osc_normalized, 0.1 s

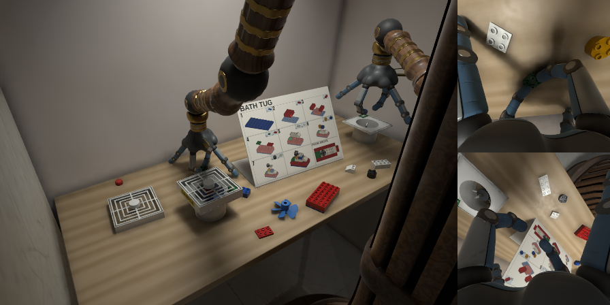R 390 -441 969, 0 0 -100, 0 100 0, 42, tips 0 -31 163, 146 0 157, 0 31 163, -146 0 157. L 680 129 762, 0 0 -100, -58 81 0, 25, tips 0 21 163, 141 0 162, 0 -23 163, -138 0 165. Base. Camera -222 566 1432, 73 -46 -51, -54 -84 -2

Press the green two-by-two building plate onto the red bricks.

[0.000, 0.000, 0.000, 0.000, 0.000, 0.000, 0.57, 0.000, 0.000, 0.000, 0.000, 0.000, 0.000, 0.000, 0.000, 0.000, 0.000, 0.000, 0.000, -0.002, -0.001, 0.042, 0.000, 0.000, 0.000, 0.90, 0.000, 0.000, 0.000, 0.007, 0.000, -0.012, 0.000, 0.000, 0.000, 0.000, 0.000, 0.000, 0.000, 0.000, 0.000]
